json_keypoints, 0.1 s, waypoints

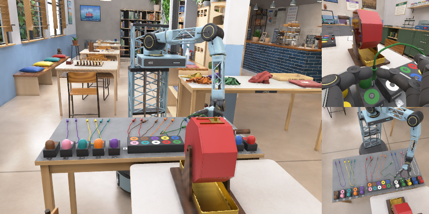R 876 78 126, 77 -63 -12, -64 -77 0, 6, tips 0 -18 158, 30 95 176, 0 11 160, -30 95 177. Base. Camera 1984 -549 614, -91 29 -31, 30 95 4
{"arm": {"points": [784.3, 153.9, 140.1, 884.5, 88.1, 125.9, 868.1, 68.2, 125.8], "thumb": [0.0, -18.1, 158.3], "index": [30.3, 94.7, 176.2], "middle": [0.0, 11.0, 160.2], "ring": [-30.3, 95.0, 176.5]}, "base": [0.0, 0.0, 0.000]}

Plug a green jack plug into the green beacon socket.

{"arm": {"points": [787.0, 154.2, 118.8, 885.9, 86.5, 106.8, 873.3, 71.0, 106.9], "thumb": [0.0, -12.7, 155.7], "index": [30.3, 94.9, 176.1], "middle": [0.0, 3.7, 155.7], "ring": [-30.3, 94.9, 176.6]}, "base": [0.0, 0.0, -0.001]}
